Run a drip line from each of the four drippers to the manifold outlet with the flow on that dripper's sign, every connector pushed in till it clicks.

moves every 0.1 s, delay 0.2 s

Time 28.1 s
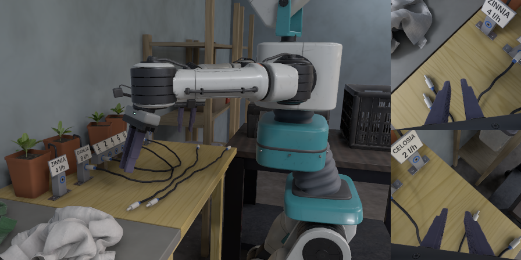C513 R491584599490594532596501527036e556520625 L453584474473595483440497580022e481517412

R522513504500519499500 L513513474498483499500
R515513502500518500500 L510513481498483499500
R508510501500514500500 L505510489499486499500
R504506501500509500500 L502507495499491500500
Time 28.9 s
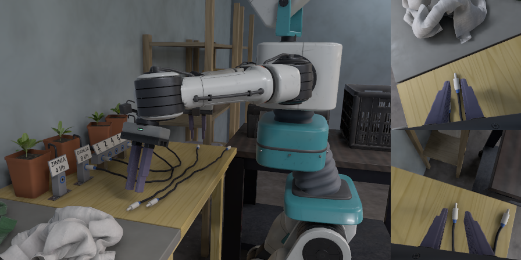C513 R504592602504594534599501487036e560524626 L461592459483594471414500551022e484521404

R500501500 L500501500
R500508500500499500500 L500507500
R500516500500498499500 L500515500e500503500
R500521500500497500500 L500521500500499500500e500506501
R500522500499497500500 L499523500e500508501
R500517501500498500500 L500518500
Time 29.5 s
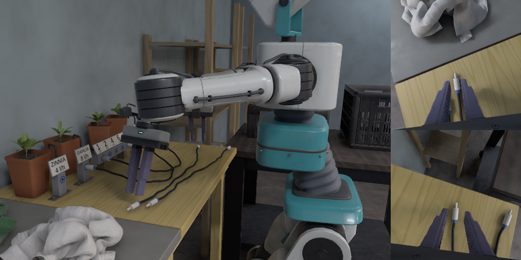C513 R504595602504594534599500488036e559525626 L461595459483594471414500551022e484522405

R500511501500499500500 L500510501
R500505500 L500504501
hold
hold
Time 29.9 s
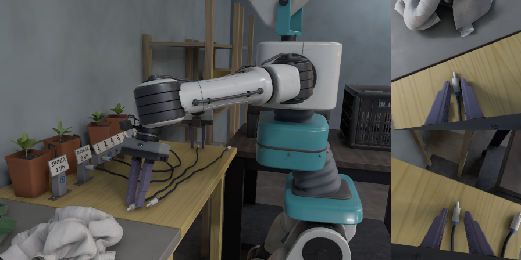C513 R504602602503594534600500492036e560528626 L460602459483594471414500550022e484524406

R500500500500500500464 L500500500500500500478
hold
hold
hold
hold
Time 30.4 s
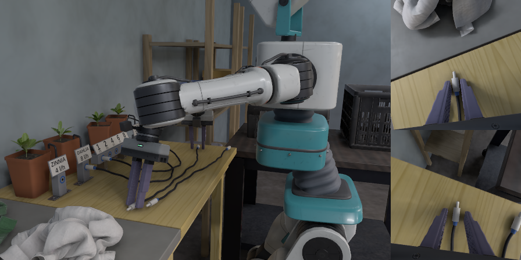C513 R504603602503594533600500492036e560528626 L460603459483594471414500551013e484525406

hold
hold
hold
R499494499500496500500 L500497500500503500500
R497487497500492501500 L499492500500508500500
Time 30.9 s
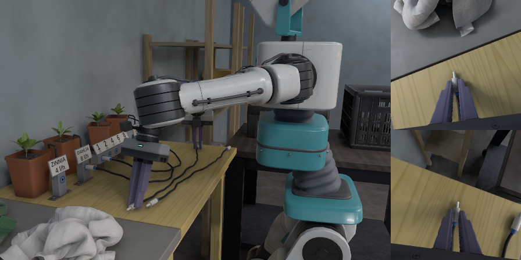C513 R504603602503594533600500492012e560528626 L460603459483594471414500551012e484525406

R491477491499488501500 L497483501500512500500
R484470484499484501500 L494476502500516500500
R475471476499482501500 L489474503500517500500
R469476470499482502500 L484474506500517500500
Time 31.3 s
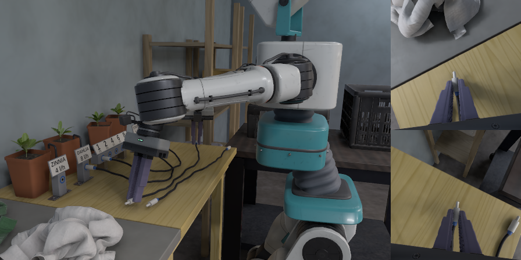C513 R502597600498594533600501503012e560526626 L460599459480594473420500560012e485523404

R466482466499483502500 L479476507500518500500
R464486465499483502500 L476480508499518500500
R463490464499482502500 L473486509499517500500
R462493464498482502500 L471490511500518500500
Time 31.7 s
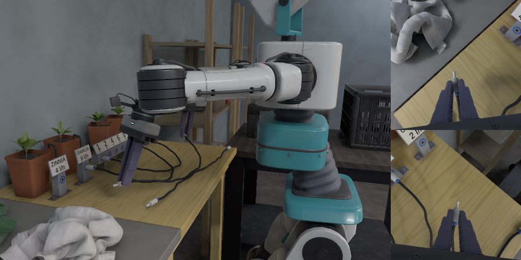C513 R490586588488595530596503529012e550522622 L453588461473594479439500579012e486517402

R461496464498482502500 L470494510500518500500
R461498465499482502500 L469498510500518500500
R461500466499482502500 L469502511500518500500
R461502466499482502500 L470505511500518501500
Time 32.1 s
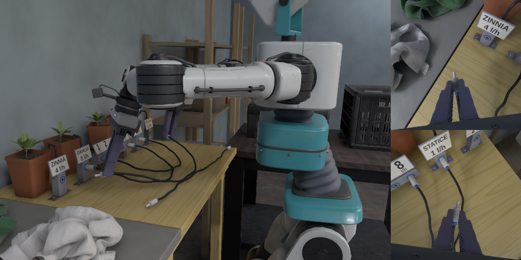C513 R473583571479595523584506554012e537521612 L441583465469594486462501592012e485515403

R460505467498482503500 L470508511500518501500
R459508469498482503500 L472510510500518500500
R462511475499482502500 L475512509500518500500
R466512480499482502500 L479512508500518501500
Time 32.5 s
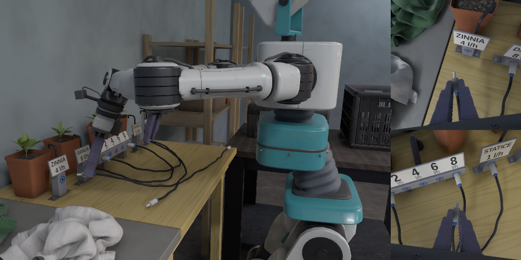C513 R454584554470595513563509577012e527522601 L426585470467594496491502600012e483516406

R472513487499482503500 L484511507500518501500
R479513494499483503500 L488509506500517501500
R486510498499487502500 L493506504500513500500
R492506500499491501500 L496504502500509500500
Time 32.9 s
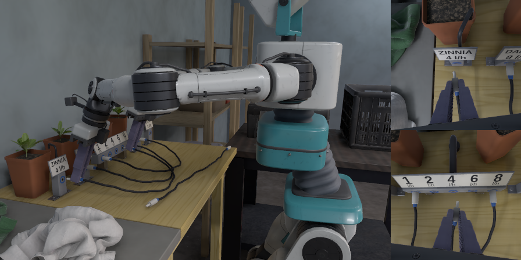C513 R440590546466594503540511591012e521524592 L417591473467594505519502598012e482519409

R497503500 L498502501
hold
hold
hold
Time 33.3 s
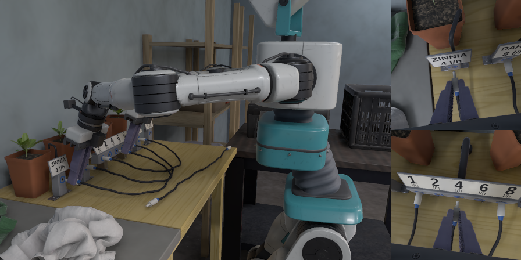C513 R437592546464593498529513595012e521526592 L415592474467594508530502596012e482520409

hold
R497500502 L497500501
R493500503 L494500502
R492500502 L493500503
R493500502 L493500502
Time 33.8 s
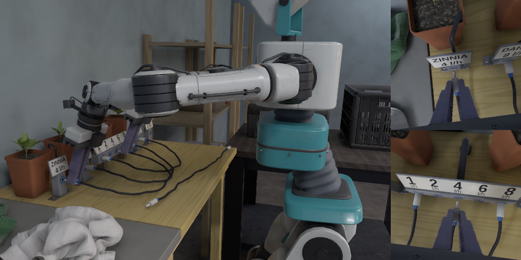C513 R436592546464593499530513595012e521526592 L414592474467594508529502596012e482520409

R493499502 L493499503
R491499503 L491499503
R486499505500500502500 L485499505500500502500
R481498506501500504500 L482499506501500504500
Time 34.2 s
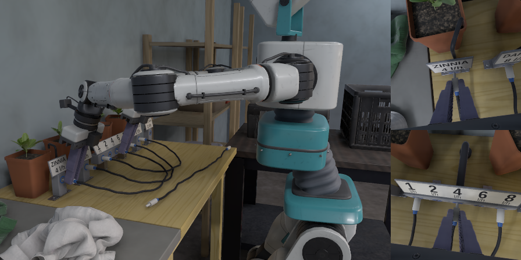C513 R434592547465594498530513595012e520526589 L412592475468594508529502596012e481520412

R479498507502500505500 L480498506502500505500
R476497508502500507500 L476498507503501506500
R476497508 L476498508
L479498507502500507500
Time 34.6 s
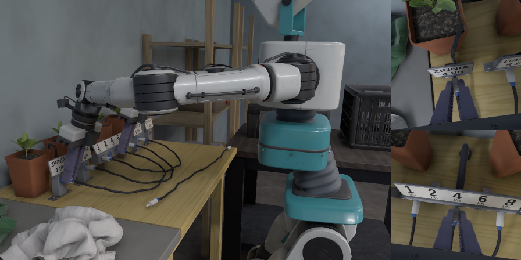C513 R433592547466594499529511595012e519526586 L411592476469595508529502596012e480521415

hold
L480497506503500506500
R479497507
hold
R481497506 L481498506
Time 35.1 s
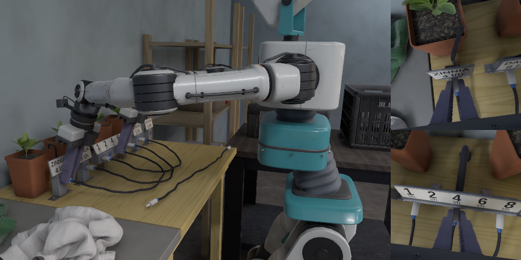C513 R432592548466594499529511595012e519526586 L410592476468594507530502595012e480521415

R489498503500500504500 L490499503501500503500
R498499500500500501500 L498500500500500501500e500494497
R500500500500500500500 L500500500500500500500
R500500500500500500520 L500500500500500500520
R500500500 L500500500
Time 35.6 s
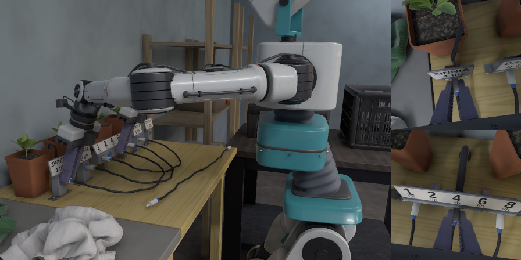C513 R432592548466594499529512595012e519526587 L410592476468595507530503596012e480520415

hold
hold
hold
hold
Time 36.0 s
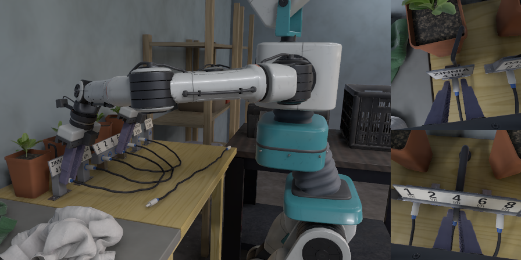C513 R432592548466594499529512595020e519526587 L410592476468595507530503596032e480519414

hold
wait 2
R503495501500504500504 L501497500500497500504
R509490503500508500500 L504493499500494500500
R519485508500513499500 L509488497500490500500
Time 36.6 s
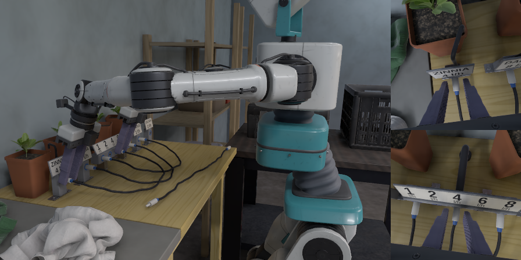C513 R432592548466594499529512595032e519526587 L410592476468595507529503596032e480519414

R530484514500517498500 L514485495500487500500
R539485518500519498500 L520485495501486500500
R544488520501519498500 L524486495501485500500
R546492522501519498500 L526490495500485500500
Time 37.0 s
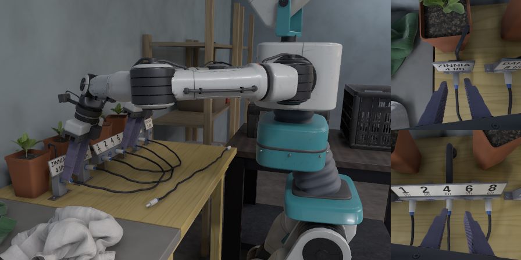C513 R440586551467594505546511588036e522523593 L414587475467595503516502599036e480517413

R546495523500519498500 L527492494500485500500
R546497523500519497500 L528495494500485500500
R547497522500520497500 L529496494500485499500
R547499522500520497500 L529498494500485499500
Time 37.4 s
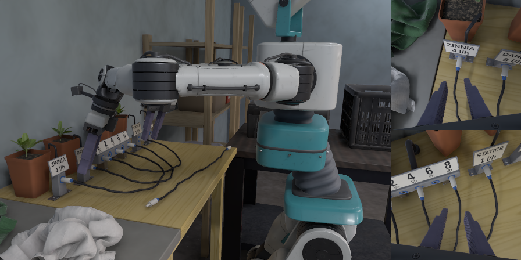C513 R459582561471595515570510571036e530521605 L425582473467594496493502600036e482514409

R547500523501519497500 L529499495500485500500
R547501523501519498500 L529501495500486500500
R547502522500520498500 L529501494500486499500
R547503522500520497500 L529502494500485499500
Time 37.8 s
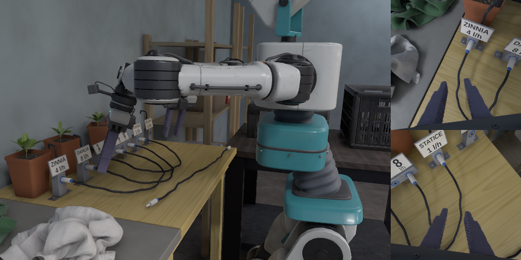C513 R479581571480595523588507548036e540520615 L438581470468594489471501596036e483514407

R547504522500519497500 L529504495500485499500
R547505522500519497500 L529505495501485500500
R547505522501519498500 L529505495501485500500
R546506522501519498500 L529507495500485499500
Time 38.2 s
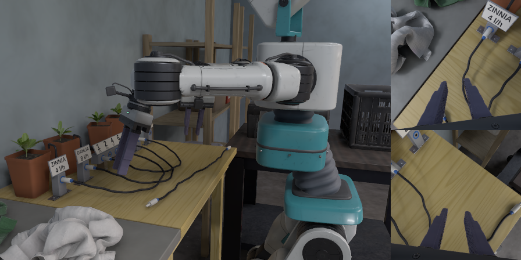C513 R500582581489596527598506520036e552521623 L450582468472594483450501587036e483514406

R546507522500519497500 L528508495500485499500
R544509520500519498500 L527510496500485500500
R540510518501519498500 L524511496500486500500
R533511515501520498500 L518512496500486500500
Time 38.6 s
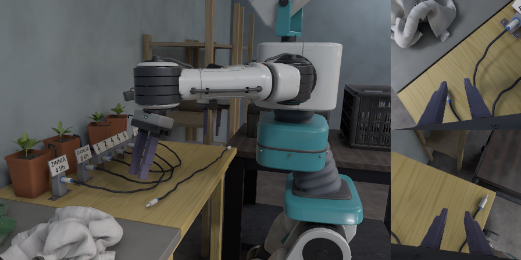C513 R520585591500596530600503491036e568522629 L463585466476594478432500573036e483516406

R525511511500519498500 L513512497500486499500
R515509506500514498500 L507509499500489499500e498501505
R508507503500509498500 L503506500500492500500e499501502
R503504501500505499500 Le499501501
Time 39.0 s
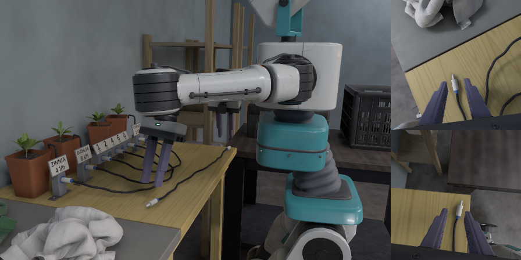C513 R534590598510595529593501463036e581523632 L472590465481594473418500557036e482520408

R500502500e499500500
hold
hold
hold
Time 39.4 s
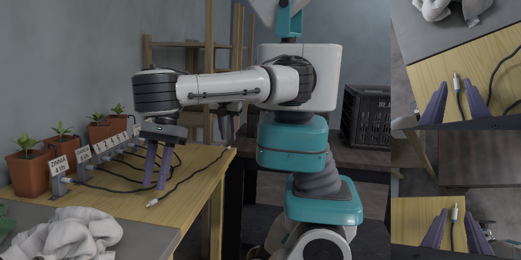C513 R537592599515595528589500454036e581523632 L473592464483594471414500551036e482519409

hold
R500507500500499500500 L500508499
R500516500500498500500 L500516499
R500521500 L500522499
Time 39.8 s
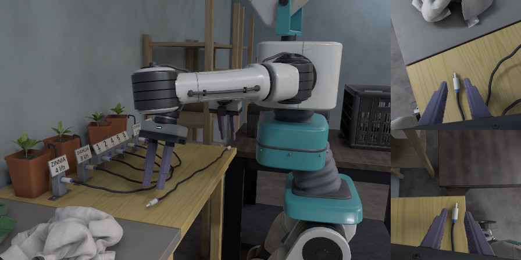C513 R536592599514595528589500454036e581522632 L472592465483594472414500551036e482519409

R500522499500499500500 L500522500501501500500
R500517499 L500517500
R500511500500499501500 L500511500
hold
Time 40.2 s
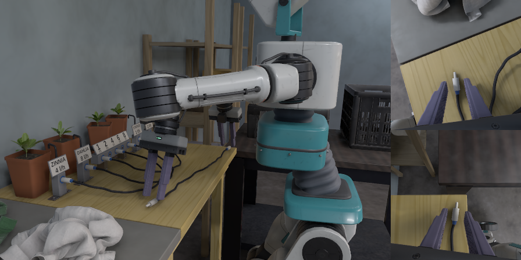C513 R536600599514595528590500456036e581525631 L472600464483595472414500551036e482523409

L500501500
hold
R500500500500500500464 L500500500500500500464
hold
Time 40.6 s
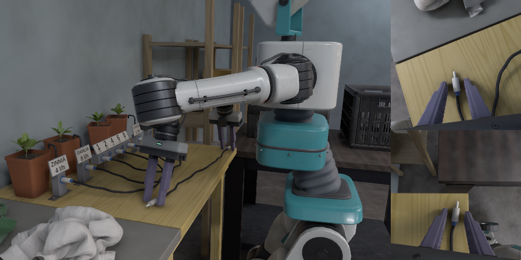C513 R537603599513595528590500457036e581526631 L472603464483595472414500552036e482524409

hold
hold
hold
hold
hold
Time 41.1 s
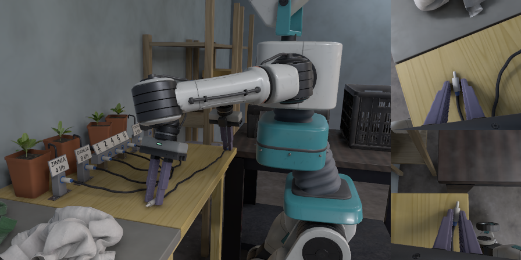C513 R537603599513595528590500457012e581526631 L473603464483595472414500552013e482524409

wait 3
R499495500500496500500 L500495501500503500500
R498490501500492499500 L499490502500506500500
R494482502500487499500 L497482507501510500500
R488476504500483499500 L494476513502513500500
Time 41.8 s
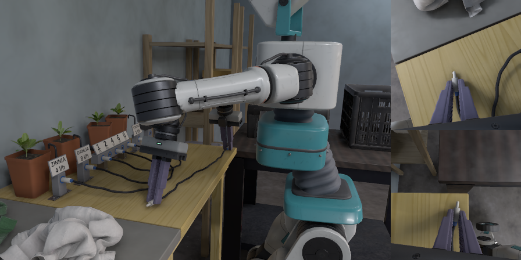C513 R536602599512595528591500459012e581526631 L473602464483595473415500553012e482524409

R479474506501482499500 L491474520501514501500
R473476508501481500500 L489476527501515501500
R468480509500481500500 L487481532501515500500
R466484509500481499500 L487485534502514500500
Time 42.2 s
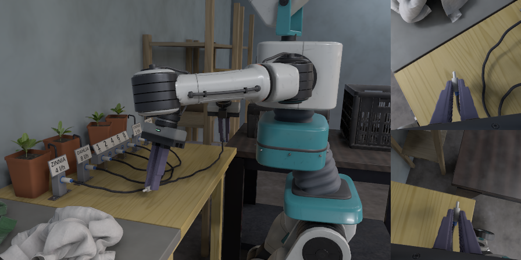C513 R531593600507595531598499482012e580523632 L470593470477595478426498567012e481519410

R464488510500481499500 L486488535502514501500
R463491510501481500500e486494498 L485491535502515501500
R463493510501481500500 L484493536502515501500
R462495510500481500500 L484495536502515501500
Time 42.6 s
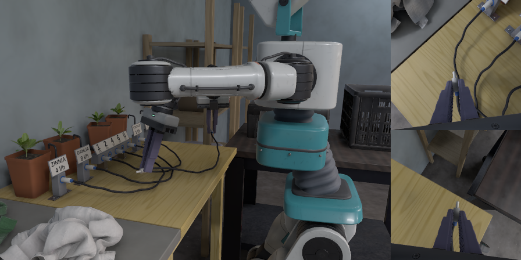C513 R516585604499595532599498511012e575521631 L464585484473595485443497582012e478516419

R462497510500481500500 L484497536502515501500
R463499510500481500500 L483498536502514501500
R463500510500481500500 L483499536502514501500
R462502510500481501500 L483501536503515501500
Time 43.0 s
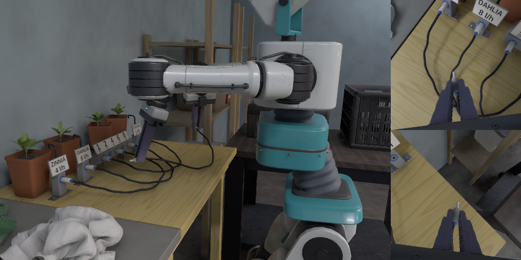C513 R502583608492595531594497535012e568519630 L458583498470595493461495592012e476515429

R462503510501481501500 L482503535503515501500
R463505509501481500500 L482505534502514501500
R464507509500481500500 L481507534502514501500
R465509509500481500500 L481509533502515501500
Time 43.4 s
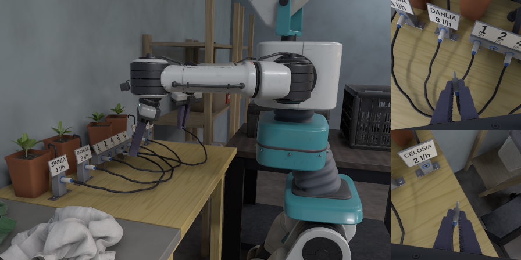C513 R483584613483595527578496563012e562520628 L449584516469595504484491598012e476516438

R468511508501481500500 L481510528502515501500
R472511507501481500500 L482511523502514501500
R479511505500481500500 L485511516502514501500
R485510503500482500500 L489510511502514501500
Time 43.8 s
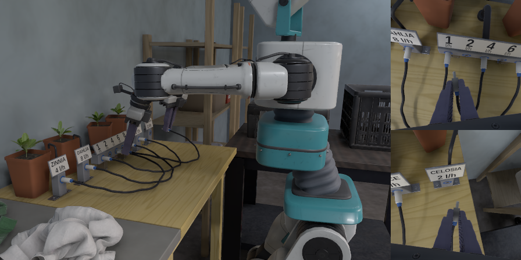C513 R469587616477595522559496580012e555521624 L441587528470595511504489599012e476518448

R490507501500486500500 L492507507502511501500
R494504501500491500500 L495504503501507500500
R497502501500495500500 L498502501500504500500
hold
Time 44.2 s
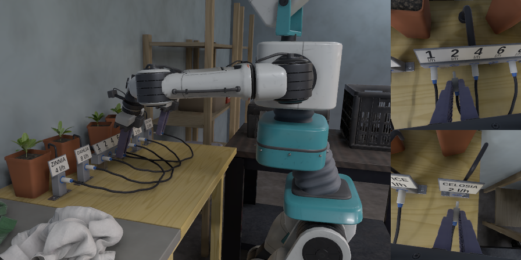C513 R460592618473595515533495594012e552523623 L435592535472594521526487596012e476522450

hold
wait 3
R501500500
hold
hold
